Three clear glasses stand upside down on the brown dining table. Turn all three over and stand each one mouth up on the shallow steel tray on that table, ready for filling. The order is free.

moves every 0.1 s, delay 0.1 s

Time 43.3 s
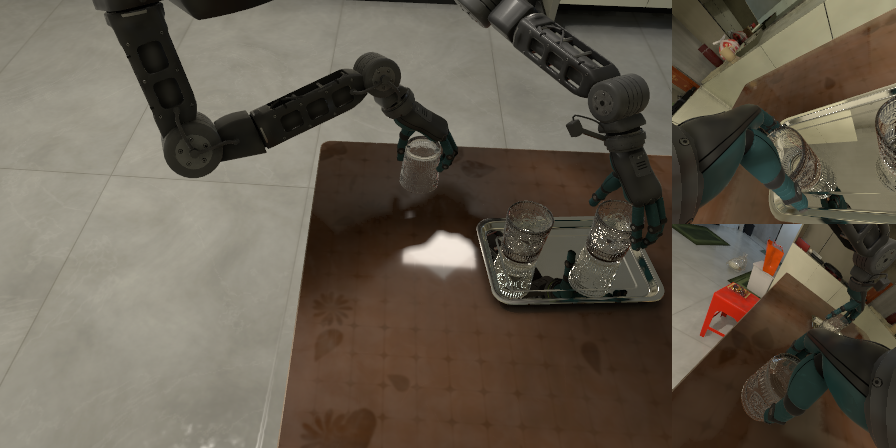C546 R541703491500600500599500486068t515500625i521584625m504583625r488579622e435667457 L624699442500600500458500591096t515512623i521395624m504394625r487394621e570641542

R501498500i499482498m500490498r500498500 L500497500
R500491500502501499500t502529498i499481498m500489498 L500488500
R500482499504502497500 L500478501499500501500
R499477498508503495500 L501468501497499506500
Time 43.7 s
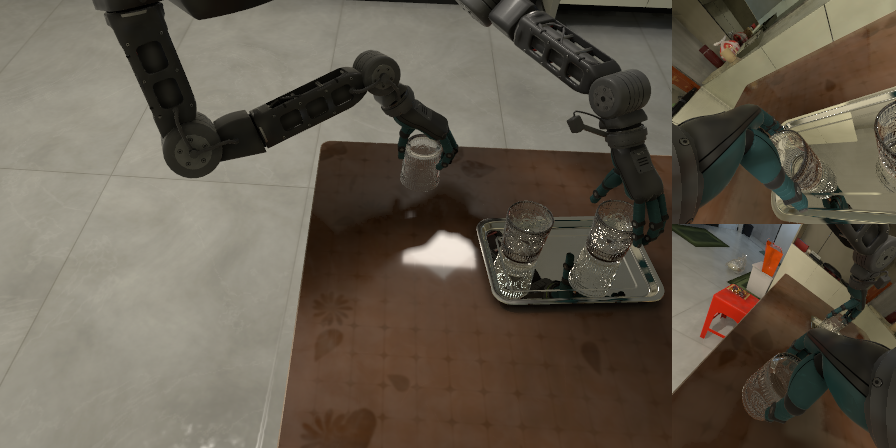C546 R541701491501600503599500485066t515502625i521584625m504583625r488577622e434667457 L624695442500600500458500591096t515512623i521395624m504394625r487394621e571640542

R499475496512505493500 L499464502494498511500
R498477491514506492500 L494467503492498513500
R497479487514506491500 L487475506492498515500
R496482483514506491500 L481482507491498516500
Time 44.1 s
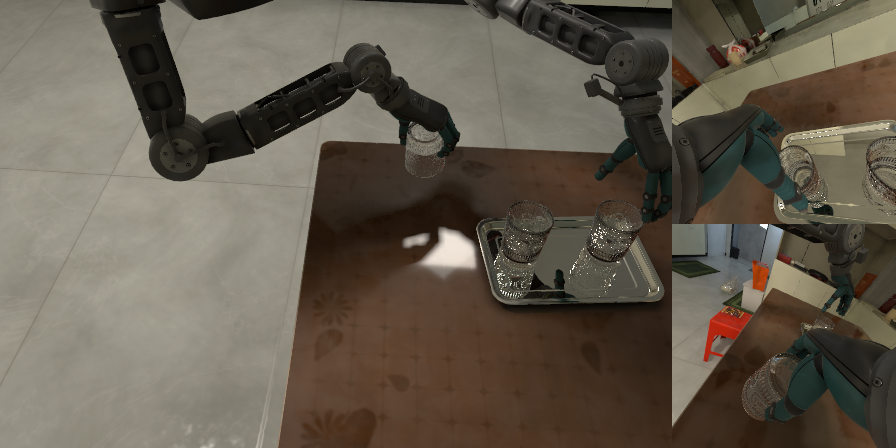C546 R541690489512597520597493477066t515502625i521584625m503583625r488577622e429668456 L622681443485598490456502590096t515512623i521395624m504394625r487394621e573639546

R496484480515506491500 L478488508491498516500
R496486478515506491500 L476492508491498515500
R496488477515506491500 L475494508491498515500
R496489476515506491500 L474495509491498516500
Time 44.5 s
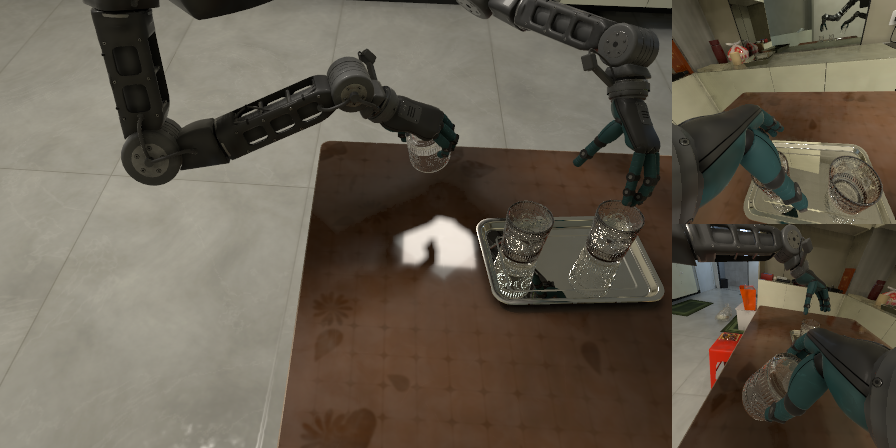C546 R540684481527588539593487466066t515502625i521584625m503583625r488577622e419668454 L611675446464590476452504588096t515512623i521395624m504394625r487394621e572643554

R496491476515507491500 L474496509491498516500
R497491476515507491500 L474496508491498515500
R496491477515506491500 L473496508491498515500
R496491476514506491500 L474496508491498516500
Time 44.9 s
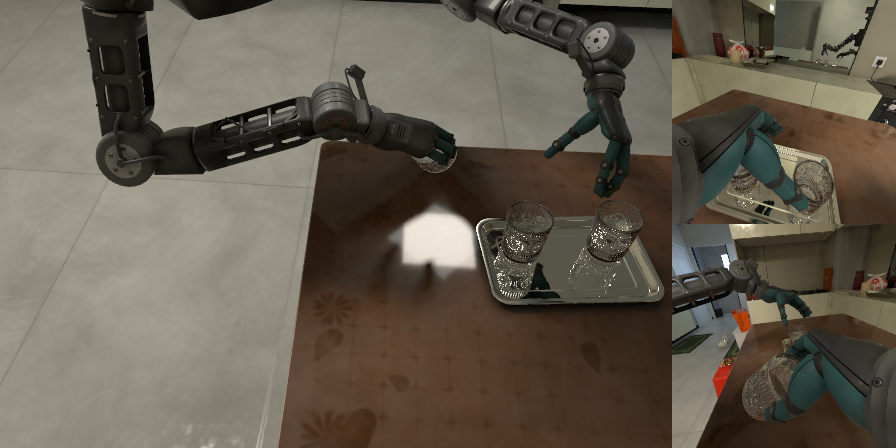C546 R539678470544570556586485452066t514502625i521584625m503583625r488577622e408667452 L597673449444574461448506585096t515512623i521395624m504394625r487394621e565650564

R496491477514506491500e484495493 L474496508491498516500
R497491477515506491500e486495492 L473496509491498515500
R497491477515506491500e487495494 L473496509491498515500
R496492478515507491500e488495494 L473496508491498516500
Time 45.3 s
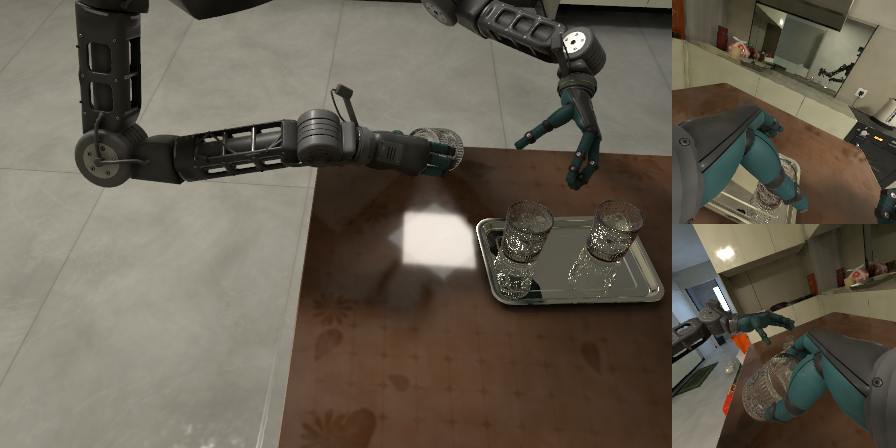C546 R539674461556553564580485442066t514502625i521584625m503583625r488577622e403666449 L587670452433556451444505583096t515512623i521395624m504394625r487394621e558655570

R496492478515507492500e489495492 L473496508491498516500
R496492478515506491500e490494490 L473497508491498515500
R497491478515506491500 L473496508491498515500
R497492478515506491500 L473496507491498515500
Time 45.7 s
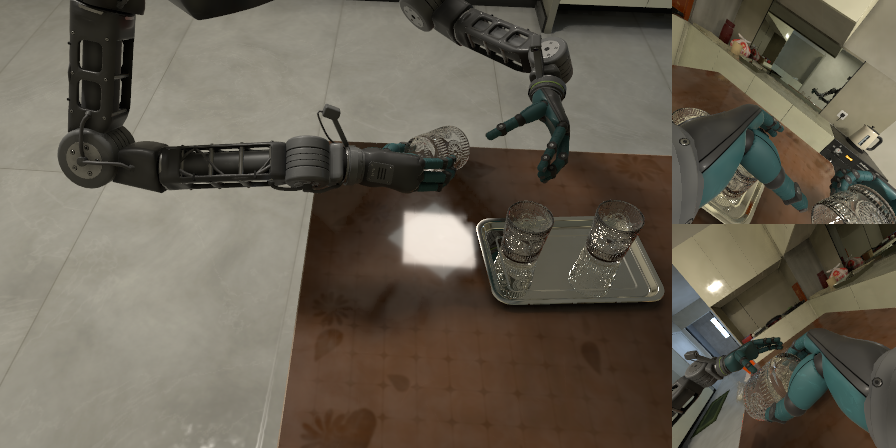C546 R538670452567530568573490432066t514502625i521584625m503583625r488577622e398663445 L574668455425532443440504580096t515512623i521395624m504394625r487394621e547661575

R498492478515506491500e495493489 L473497507491499515500
R498493479513506492500e498503508 L475497506492499514500
R498494484512505493500 L479497506493498512500
R498495490509504495500 L485498506495499509500
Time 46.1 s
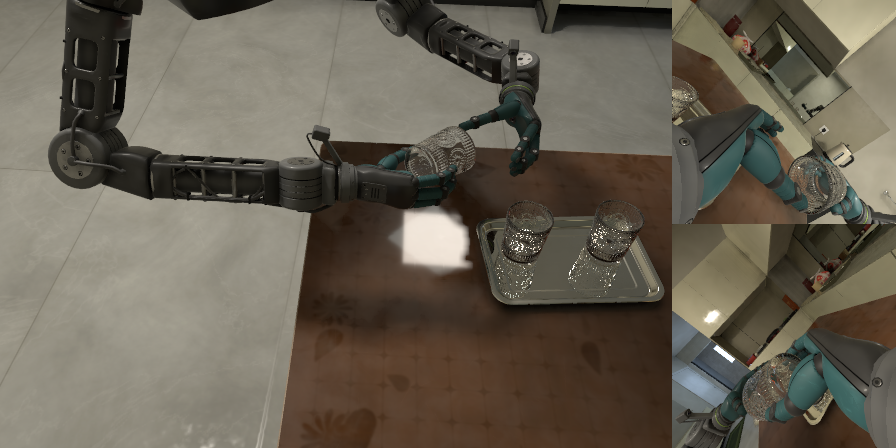C546 R537666442576505564565498424066t514502625i521584625m503583625r488577622e397663446 L562665457422506438438501578096t515512623i521395624m504394625r487394621e531667579

R499497493506502497500 L490499503496500505500
R500497495 L496499500498500502500
hold
hold
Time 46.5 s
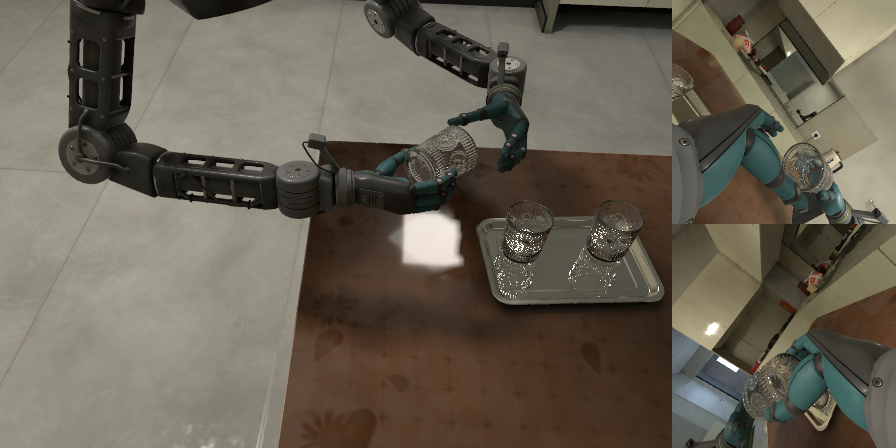C546 R537664439577500563563500423066t514502625i521584625m503583625r488577622e397665450 L559665458422500437437500578096t515512623i521395624m504394625r487394621e528668579

hold
hold
hold
Rt504529499 L499500500
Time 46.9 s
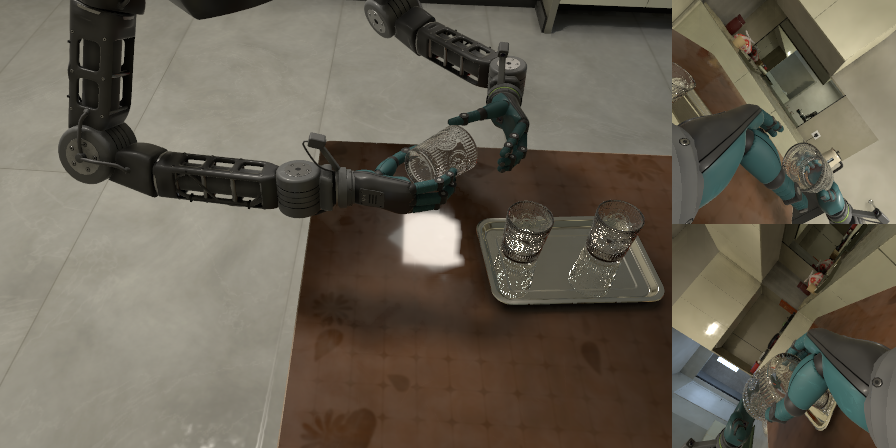C546 R537664440577500563563500423066t514502625i521584625m503583625r488577622e397665450 L559665458422500437437500578096t515512623i521395624m504394625r487394621e528668579

R500500500 L499501500
hold
L500500499
hold
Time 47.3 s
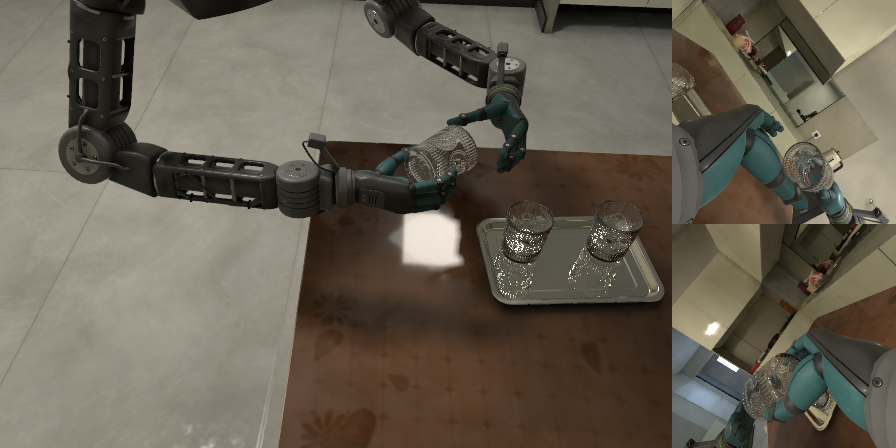C546 R537665440577500563563500423066t515502625i521584625m503583625r488577622e397665450 L559665458422500437437500578096t515512623i521395624m504394625r487394621e528668579

hold
L494499496500499500500
L485497490500498500500e496501501
L478497485500498500500
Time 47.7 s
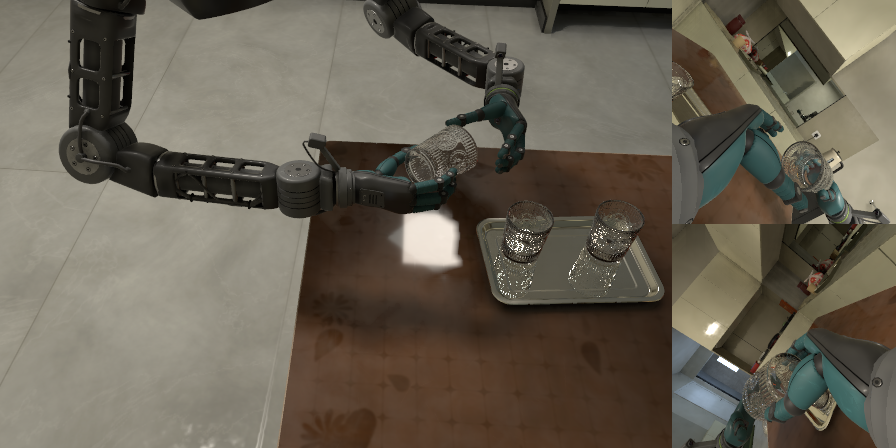C546 R537665440577500563563500423066t515502625i521584625m503582625r488577622e397665450 L556664456423500436436500577096t515512623i521395624m504394625r487394621e527668579

L475498482500498500500
L478498483
L484499487
L492500492
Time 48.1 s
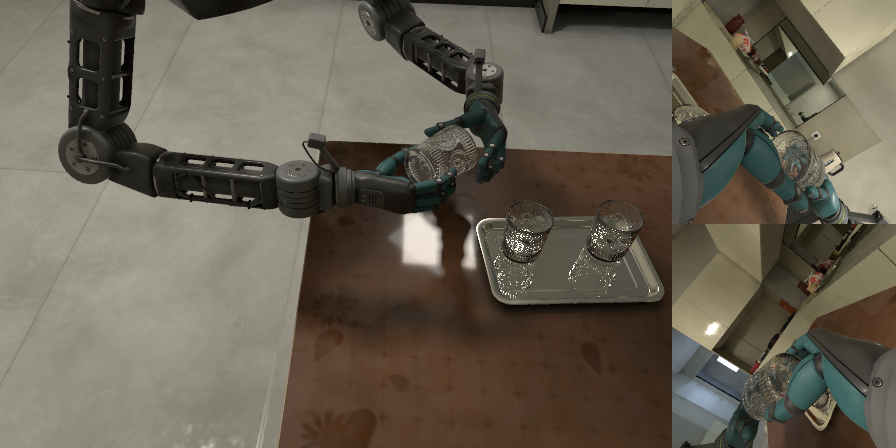C546 R537665440577500563563500423066t515502625i521584625m503582625r488577622e397665450 L548664449424500435435500576096t515512623i521395624m504394625r487394621e524669578

hold
L500500500
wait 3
Lt500491501i500507501m500505500r500506500
hold
Li500507501m500505500r500506500
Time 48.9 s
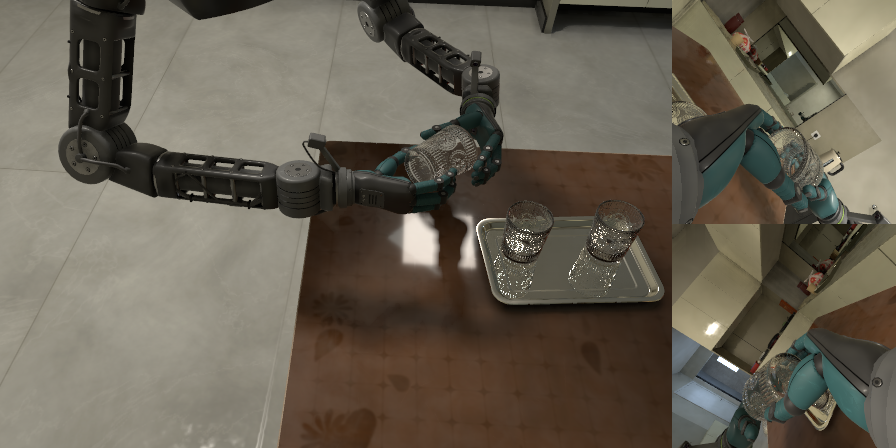C546 R537665440577500563563500423066t515502625i521584625m503582625r488577622e397665450 L547664448424500435435500576094t515507624i521399625m504397625r487398621e524669577

Lt500495500i500505500m500505500r500506500
Rm501490499 Lt500494500m500505500r500506500
Li500504500m500505500r500506500
Lt500494500i500498500m500505500r500506500
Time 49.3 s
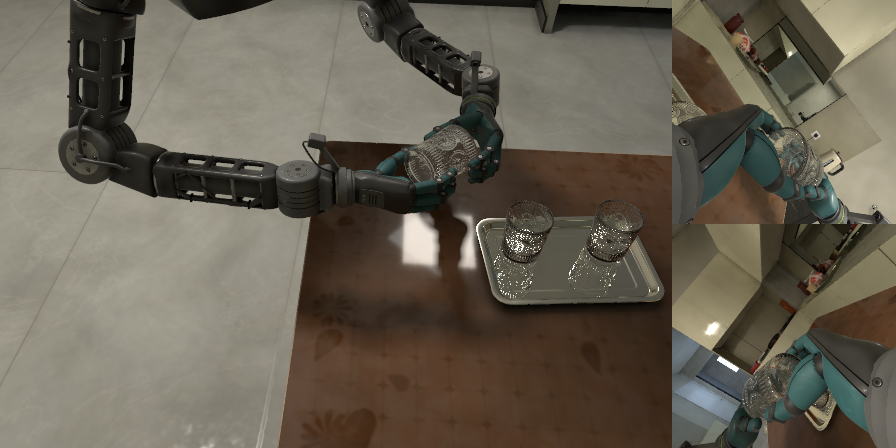C546 R537665440577500563563500423066t515501625i521584625m503582625r488577622e397665450 L547664448424500435435500576081t515500624i521405626m504402625r487404621e524669577

Lt500494500m500505500r500506500
Lt500499500m500505500r500506500
Lm500505500r500506500
Lt500492501i500504501m500501500r500499500
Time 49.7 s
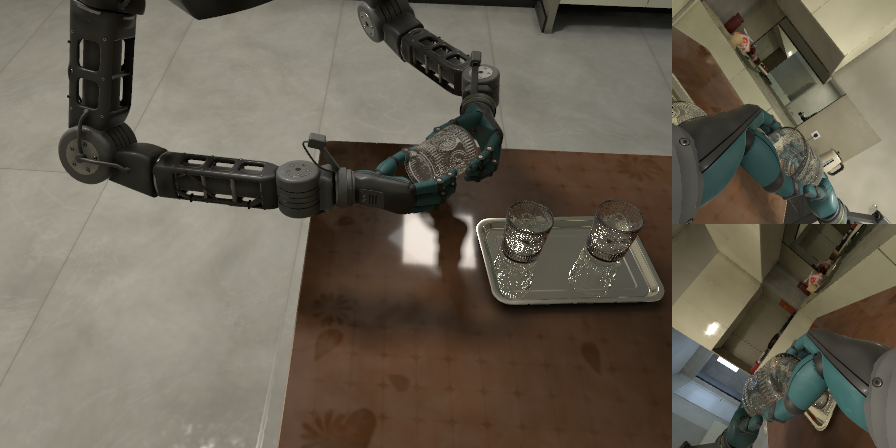C546 R537665440577500563563500423066t515502625i521584625m504583626r488577622e397665450 L547664448424500435435500576077t515497624i521403625m504408625r487413621e524669577

Lt501479500i500510501m500504500
Lt501469497i500515501m500507499
Lt501468496i499515501m500509499
Li499514501
Lm500509500
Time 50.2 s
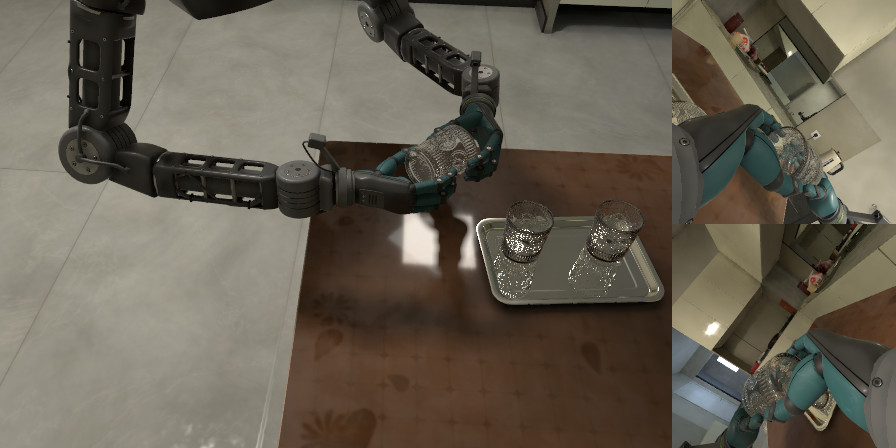C546 R537665440577500563563500423066t515502625i521584626m504583626r488577622e397665450 L546664448424500435435500576072t515494625i521406626m504408625r487411621e524669577

hold
Rt502528498
hold
Rt502520500i499486499m501492499
R500500500t501506501i500496500m500498500
Rt500499500i500501500m500501500r500501500
Rt500497500i500503500m500503500r500504500
Rt501495500i500506500m500506500r500507500
Rt501488498i500513500m500518499r500521500
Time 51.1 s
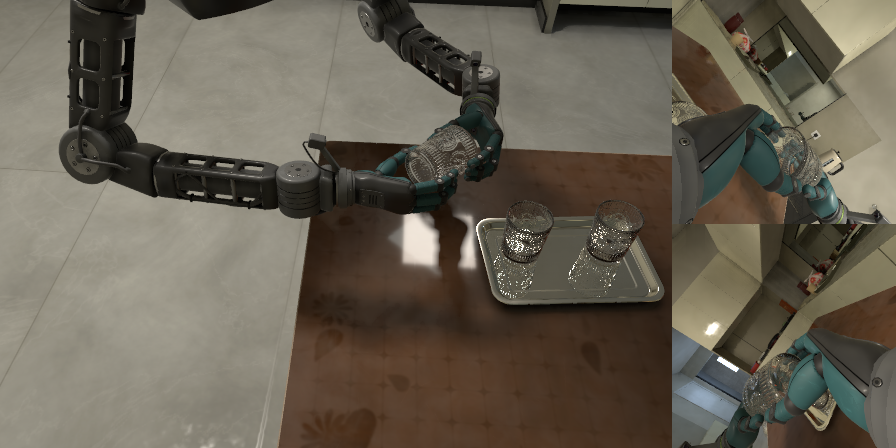C546 R537665440577500563563500423071t514500625i521586626m503585626r488578622e397665450 L547664448424500435435500576072t514494625i521406626m504408625r487411621e524669577

Rt501493500i500513500m501518499r500520500
Rt500499500i500508499m501509499r500514499
R498500499 L502499501500500500500t505470496i499515501m501510499
R492500494m500497500 L509499507501501498500
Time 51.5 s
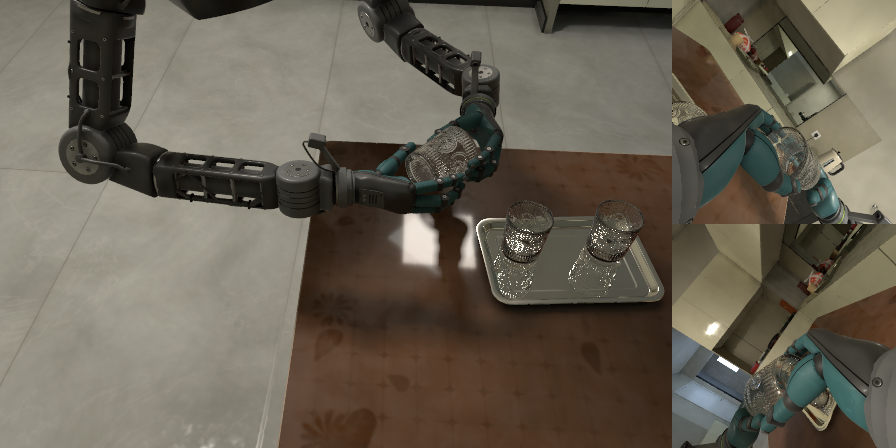C546 R537665440577500563563500423095t515491624i521600626m504603625r488600622e397665450 L547664448424501435435500576072t513494625i521406626m503408625r487411621e524669577

R485500488 L516498511502502495500
R479500483 L522498507504503490500
R477500481 L525499500506504485500
R481500484 L526499494507504483500
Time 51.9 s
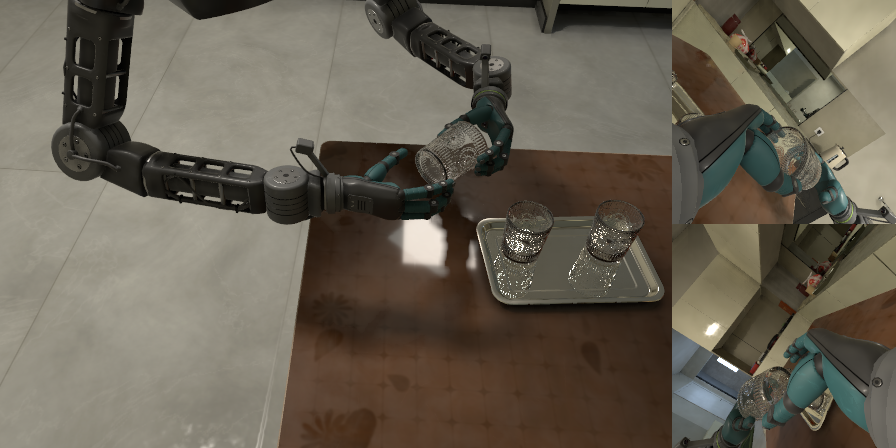C546 R529665434578500563563500422091t515494624i521600625m504600625r488600622e391664452 L554664452423512438438503578072t514494625i521406626m503408625r487411621e534666578

R488500490 L524499490508505483500
R495500496 L522499488508505484500
L522500487508504484500
L521500486507504483500
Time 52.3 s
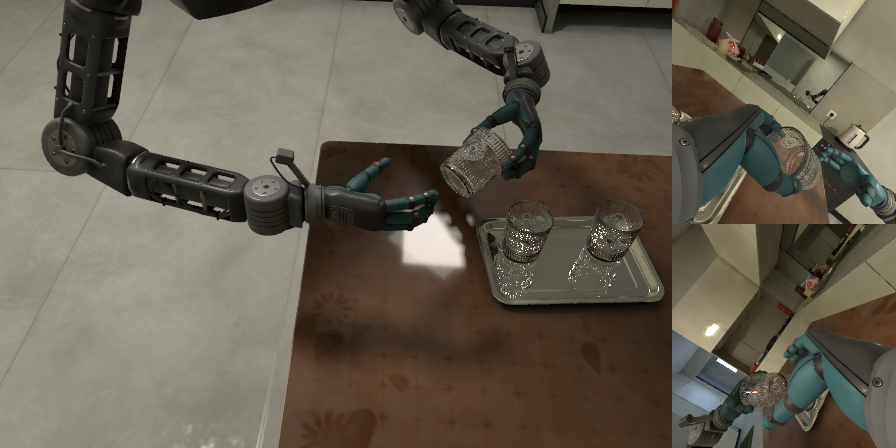C546 R525665430577500563563500423091t515494624i521600625m504600625r488600622e390664453 L563665448424536445444508583072t515494625i521406626m503408625r487411621e545662574

L522499486507505483500
L522499487508505483500
L521500487508504483500
L520500486507504483500
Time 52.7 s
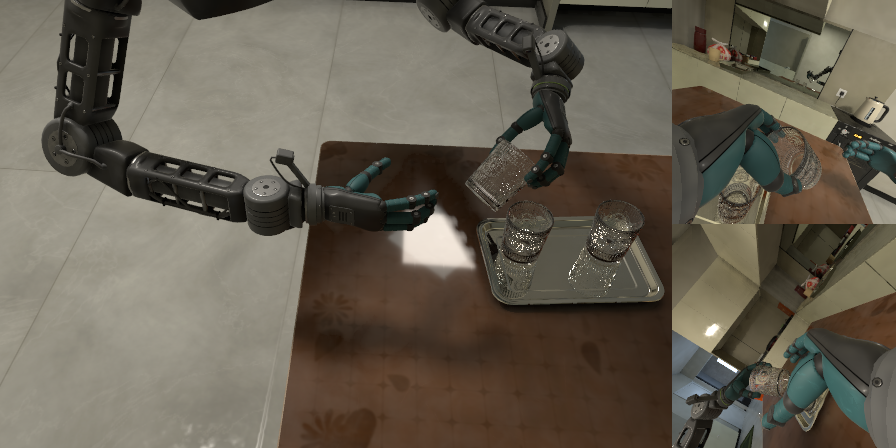C546 R525665430577500563563500423091t515494624i521600625m504600625r488600622e390664453 L573666443433560457453510588072t515494625i521406626m503408625r487411621e557656566

R499500500 L520500486507505483500
L521500486507505483500
L521500486507504483500
L520500486507504483500
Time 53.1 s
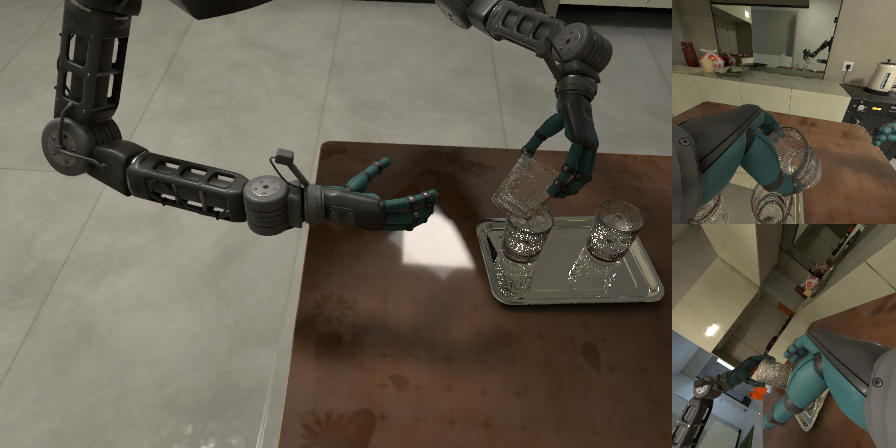C546 R525665430578500563563500422091t515494624i521600625m504600625r488600622e390664453 L584667437450581471463511592072t515494625i521406626m503408625r487411621e567648555

L519500486508505483500
L519500486508505484500
L520500486507505483500
L520501486507504483500
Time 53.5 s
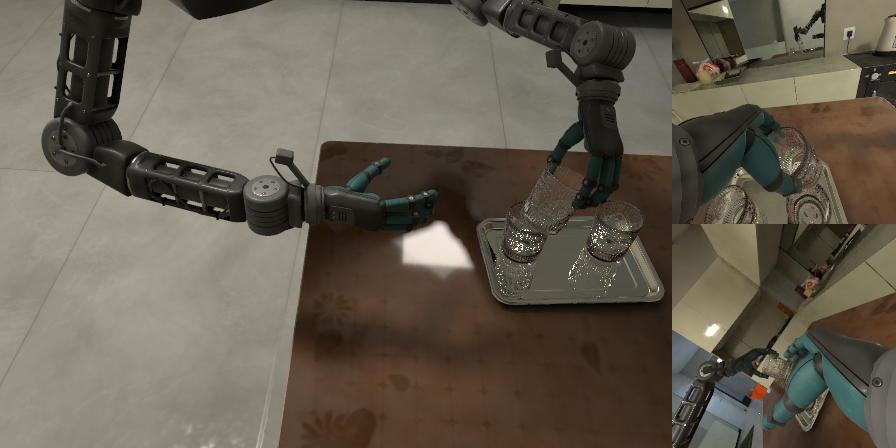C546 R525665430577500563563500423091t515494624i521600625m504600625r488600622e390664453 L592668433467593483471508595072t515494625i521406626m504408625r487411621e570642547

L519501487507504483500
L517501488507504485500t501470496
L515501489506504487500
L511500492504503490500
